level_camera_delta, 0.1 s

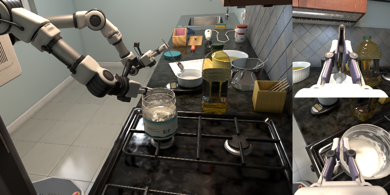R -29 387 750, 59 50 63, 73 0 -69, 5. L 62 342 1123, 80 -54 -26, -31 0 -95, 12. Camera 567, -4 48 87, 100 9 0

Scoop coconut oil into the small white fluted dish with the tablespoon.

R501501501500500500495 L500500500500500500489
